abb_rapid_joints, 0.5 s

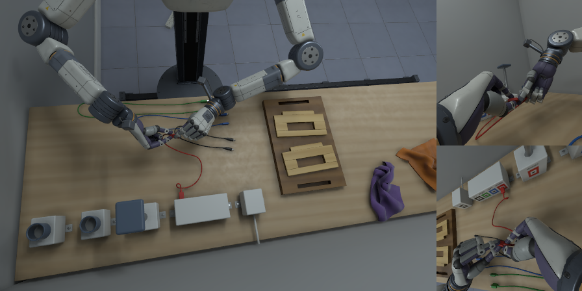R joints 43 52 -51 100 85 -57 80, 542 -145 114, -20 88 -44, 72 -17 -67, 0, tips 15 37 124, 16 55 126, 6 43 74, -10 40 66, -21 39 60. L joints 57 26 -98 95 -70 -36 157, 546 -114 121, 37 -80 -47, -62 17 -77, 0, tips 16 -35 124, 16 -54 126, 7 -45 64, -10 -43 57, -21 -42 51. Torso joints 708. Base. Camera 826 -111 907, -28 16 -95, 14 98 13
T_ROB_R: MoveAbsJ [42.7,52.1,-51.2,99.7,84.7,-57.1,80.4], vmax, fine, tool0;
T_ROB_R: g_MoveTo 0.0;
T_ROB_R: Set_thumb [15.1,37.4,124.2];
T_ROB_R: Set_index [16.2,55.2,125.8];
T_ROB_R: Set_middle [6.2,43.2,74.0];
T_ROB_R: Set_ring [-9.5,40.0,65.7];
T_ROB_R: Set_little [-21.1,38.8,59.6];
T_ROB_L: MoveAbsJ [57.5,26.0,-98.4,94.8,-69.8,-36.3,156.7], vmax, fine, tool0;
T_ROB_L: g_MoveTo 0.0;
T_ROB_L: Set_thumb [15.7,-35.5,124.2];
T_ROB_L: Set_index [16.2,-54.0,125.7];
T_ROB_L: Set_middle [6.7,-45.4,63.5];
T_ROB_L: Set_ring [-10.3,-43.3,56.9];
T_ROB_L: Set_little [-21.5,-41.7,51.5];
Set_torso [707.8];
Set_base [0.0,0.0,0.0];

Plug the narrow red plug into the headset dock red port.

T_ROB_R: g_MoveTo 0.4;
T_ROB_R: Set_thumb [15.3,41.4,123.1];
T_ROB_R: Set_index [17.2,47.9,123.9];
T_ROB_R: Set_middle [6.2,43.3,68.7];
T_ROB_R: Set_ring [-9.5,40.0,60.5];
T_ROB_R: Set_little [-20.2,39.3,55.3];
T_ROB_L: MoveAbsJ [57.5,26.1,-98.4,94.9,-69.7,-36.4,156.6], vmax, fine, tool0;
T_ROB_L: g_MoveTo 0.5;
T_ROB_L: Set_thumb [16.0,-39.7,123.1];
T_ROB_L: Set_index [16.4,-50.0,124.8];
T_ROB_L: Set_middle [6.7,-45.3,63.6];
T_ROB_L: Set_ring [-10.7,-42.9,56.2];
T_ROB_L: Set_little [-21.4,-41.7,51.5];
Set_base [0.0,0.1,0.0];
